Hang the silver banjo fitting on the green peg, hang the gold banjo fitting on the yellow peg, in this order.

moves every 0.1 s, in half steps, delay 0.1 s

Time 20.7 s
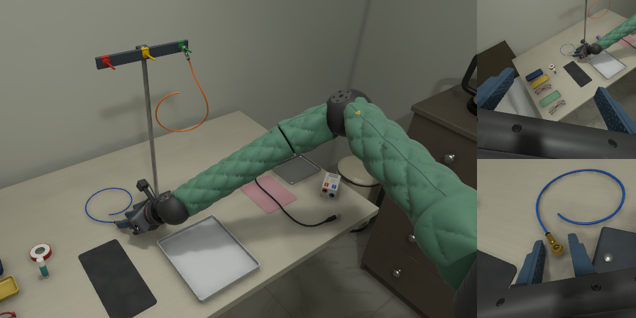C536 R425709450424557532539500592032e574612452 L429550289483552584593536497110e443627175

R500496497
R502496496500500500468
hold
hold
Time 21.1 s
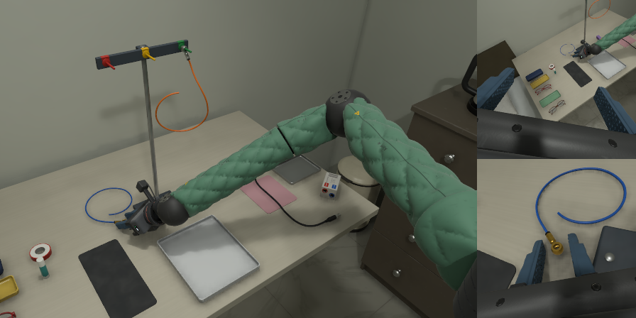C536 R425710450424557532539500592032e574612452 L429550289483552584593536497110e443627175

hold
hold
hold
R501474499499502501500
R501448499494506503500
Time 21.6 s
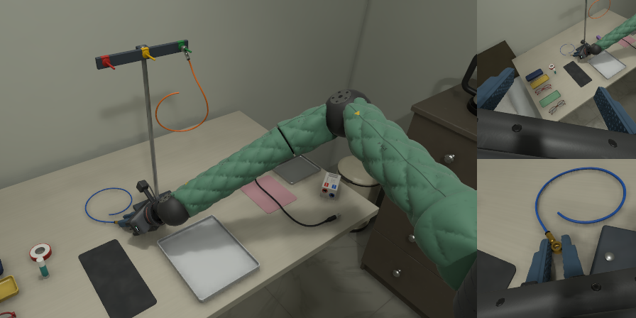C536 R425709450424557532539500592015e574612452 L429550289483552584593536497110e443627175

R502422496487512504500
R504412493483518505500e508472503
R503414489479522509500
R502428484477524511500
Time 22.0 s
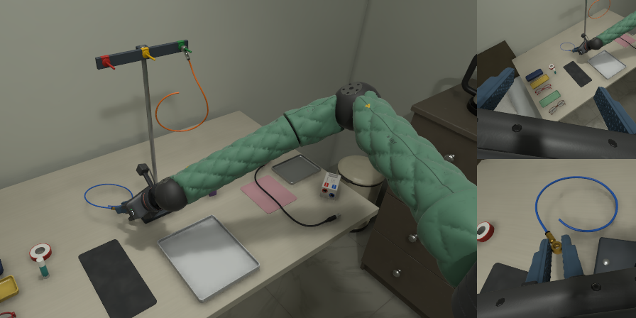C536 R425693449425557534548511587015e579607453 L429550289483552584593536497110e443627175

R502440482476526512500
R502446482474526514500
R503448480474526514500
R503446480476526515500
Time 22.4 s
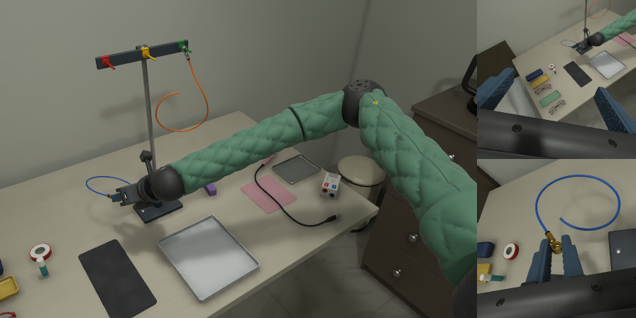C536 R426681446427557537561532572015e582606454 L429550289483552584593536497110e443627175

R502446479476526515500
R503446480477526514500
R505446479477526514500e483488497
R506446480476526515500
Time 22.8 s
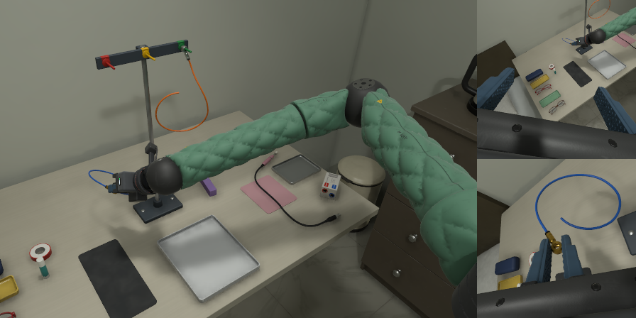C536 R426671442429557541569550552015e583605454 L429550289483552584593536497110e443627175

R506444480476526515500
R507444482476526515500
R507444482478526515500
R507442482478526515500
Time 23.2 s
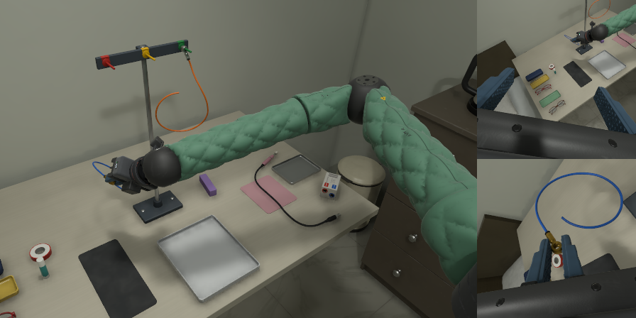C536 R427660438430557544571565528015e583603454 L429550289483552584593536497110e443627175

R507442482478526515500
R510442482477526514500
R512440480477528516500
R513436482477528516500
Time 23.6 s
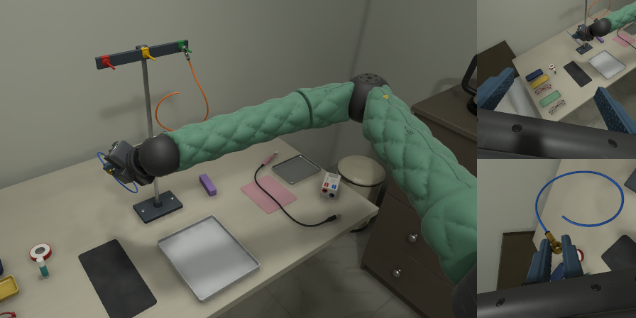C536 R429648435433557548566575503015e583602454 L429550289483552584593536497110e443627175

R516436482478528515500e483482497
R519434482480528514500e484484498
R523430484480530514500e483484497
R526430486480530514500
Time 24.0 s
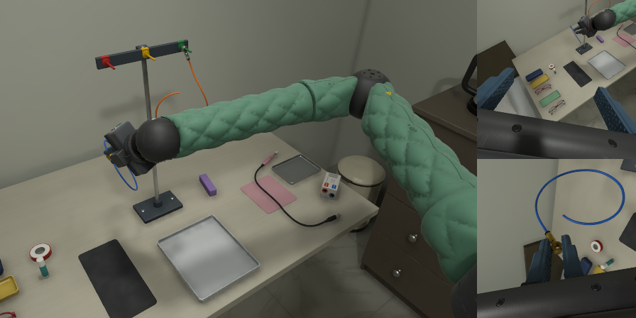C536 R432635432437558552555580477015e583600454 L429550289483552584593536497110e443627175

R529432489480530514500
R527440494479528512500
R526446498479528512500
R524450502477528514500
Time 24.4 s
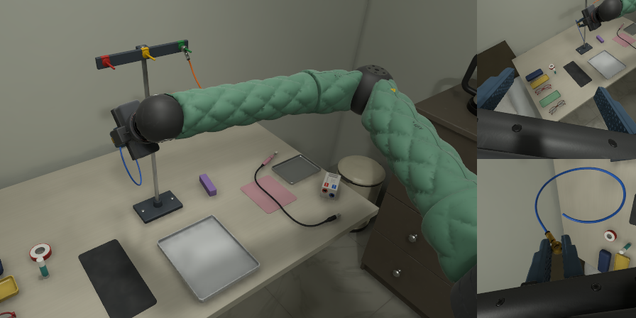C536 R438622430443561556540579454015e583597453 L429550289483552584593536497110e443627175

R524452505476528512500
R525458506477528511500
R525460506479528512500
R524462508479528512500
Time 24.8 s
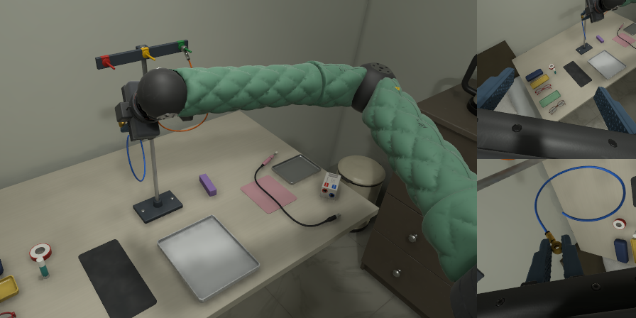C536 R443613432449565556521572434015e584595453 L429550289483552584593536497110e443627175

R522464509477530511500
R522466509477530511500
R521466508479528512500e493488498
R521466510479530512500
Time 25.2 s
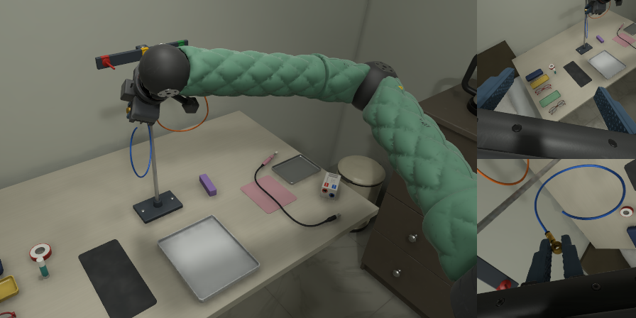C536 R447607434455571555499561421015e585594453 L429550289483552584593536497110e443627175

R522468512480530511500
R521472510480530511500
R520470512480530511500
R521470513480530511500
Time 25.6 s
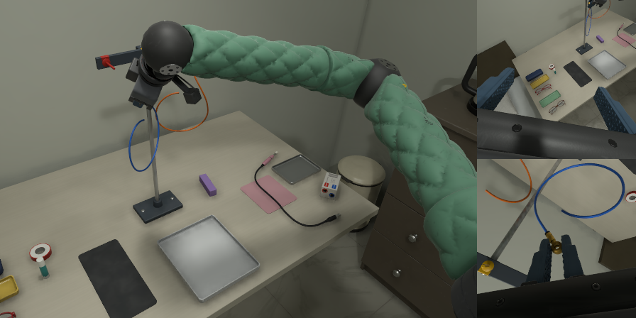C536 R451601437461576553476547415015e586593453 L429550289483552584593536497110e443627175

R522470512480530511500
R521472510481530509500
R520472512480532511500
R521472513480532511500
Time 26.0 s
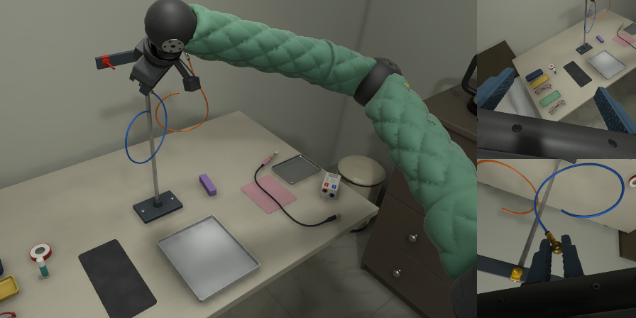C536 R455595440467580549454531417015e586592453 L429550289483552584593536497110e443627175

R521474513483532511500
R521474513483532508500
R520476512483532508500e493490498
R517476512486528508500
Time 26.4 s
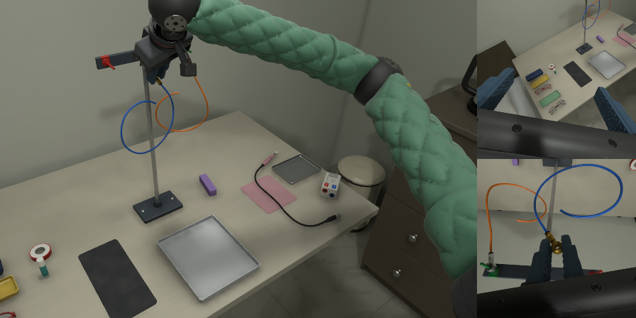C536 R459591444472585545433516427015e587592453 L429550289483552584593536497110e443627175

R515478510487524507500
R513482505490518504500
R508488503493514504500
R506492500497510503500
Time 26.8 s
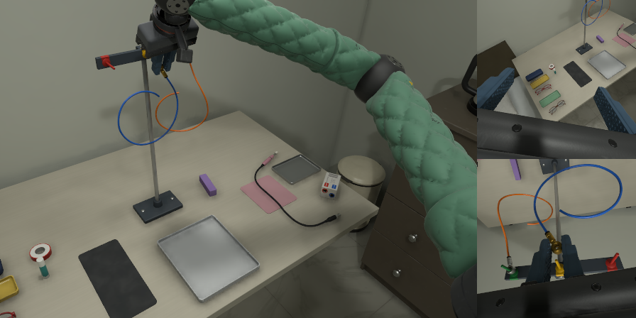C536 R462587446475587542422507438015e587590453 L429550289483552584593536497110e443627175

R504494499
R503494497
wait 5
R502496496
hold
hold
hold
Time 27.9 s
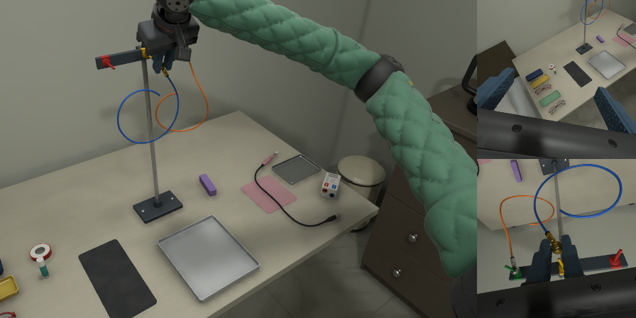C536 R462587447476588542420506441015e587590453 L429550289483552584593536497110e443627175

R497496508
R492496521497502500500
R491498525
R490498524
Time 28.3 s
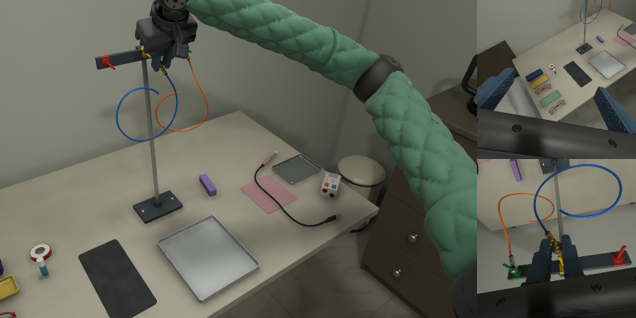C536 R461587450476588541419505441015e587590453 L429550289483552584593536497110e443627175

R493496518
R494494511
R494494508
R491496508
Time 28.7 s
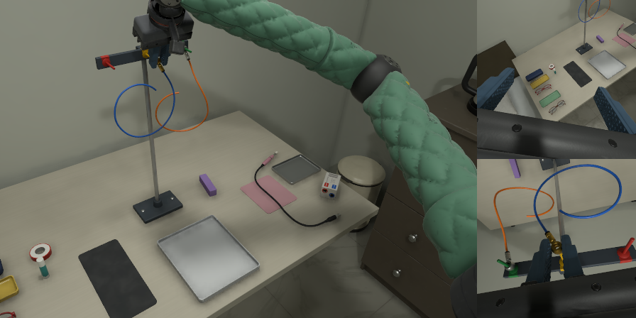C536 R459587454476588541419505441015e585590453 L429550289483552584593536497110e443627175

R493498510
R491498511
R488496514
R485496517
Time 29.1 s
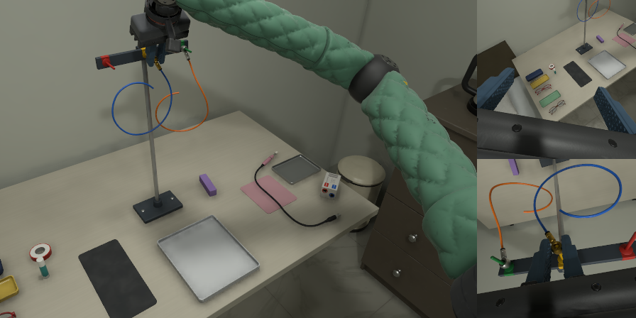C536 R456588457476588541419505441015e584590453 L429550289483552584593536497110e443627175

R487498515
R491498511
hold
R501496499
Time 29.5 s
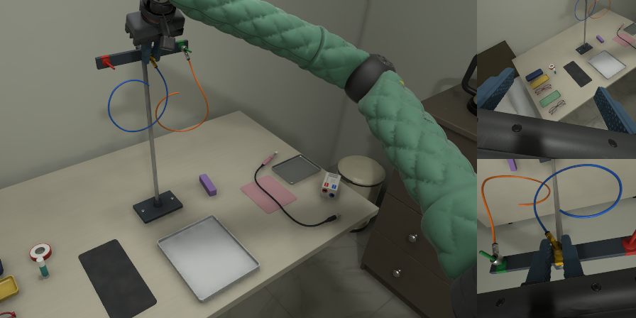C536 R454588460476588541419505441015e582590453 L429550289483552584593536497110e443627175

hold
hold
R501496499500500500521
hold
R502496496
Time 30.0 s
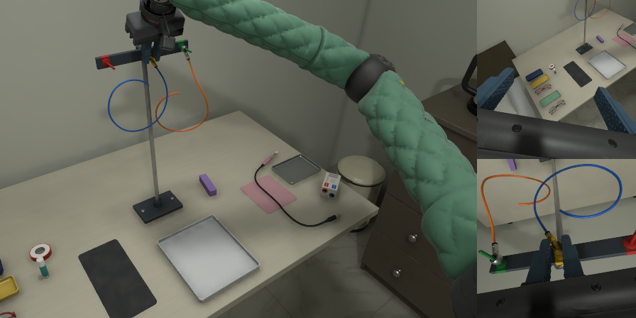C536 R454588461476588541419505441015e582590453 L429550289483552584593536497110e443627175

hold
R504494493
R512488483
R523480469
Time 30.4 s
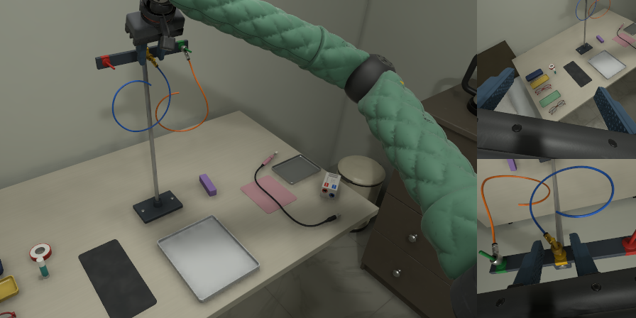C536 R454588460476588541419505441036e582590453 L429550289483552584593536497110e443627175

R535468453e501488499
R541460441
R542454437
R539458443
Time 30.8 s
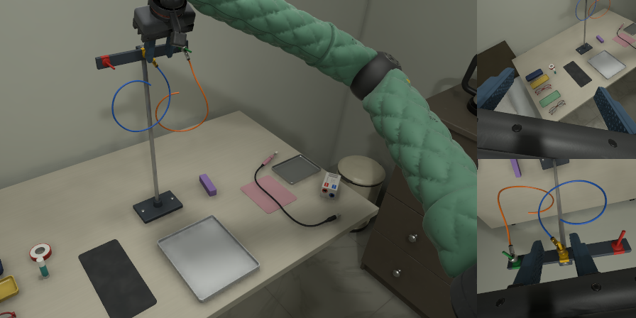C536 R461582450476588541419505441036e585588453 L429550289483552584593536497110e443627175

R532466453
R525474462
R519480474
R513484482
